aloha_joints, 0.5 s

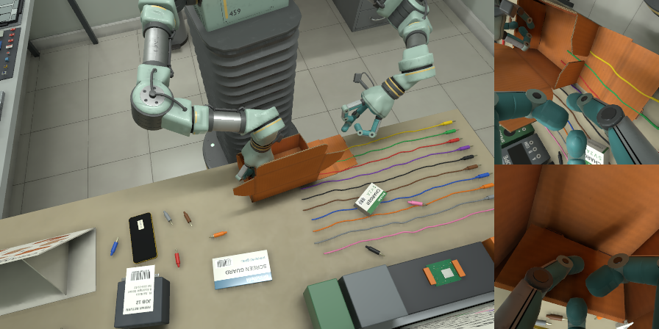R joints 83 26 -107 99 107 -101 115, 476 -159 47, 1 -22 -98, 99 -13 4, 9, tips 0 0 147, 16 9 108, -16 9 108. L joints 53 46 -53 96 126 -86 19, 495 140 143, -2 -71 -70, -73 49 -48, 10, tips 0 -3 146, 15 -9 110, -16 -9 111. Torso joints 398. Base. Camera 926 -297 944, -47 13 -87, 38 92 -7
[0.924, 0.796, -0.922, 1.674, 2.205, -1.497, 0.327, 0.07, 0.000, -0.003, 0.146, 0.015, -0.009, 0.110, -0.016, -0.009, 0.111, 1.444, 0.462, -1.862, 1.729, 1.868, -1.756, 2.000, 0.06, 0.000, 0.000, 0.147, 0.016, 0.009, 0.108, -0.016, 0.009, 0.108, 0.398, 0.000, 0.000, 0.000]

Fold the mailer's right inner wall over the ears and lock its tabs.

[1.031, 0.710, -1.048, 1.772, 2.033, -1.503, 0.641, 0.07, 0.000, 0.000, 0.147, 0.016, -0.010, 0.108, -0.017, -0.009, 0.108, 1.408, 0.468, -1.848, 1.695, 1.866, -1.729, 1.938, 0.05, 0.000, -0.001, 0.147, 0.016, 0.009, 0.108, -0.009, 0.012, 0.111, 0.397, 0.000, 0.000, 0.000]
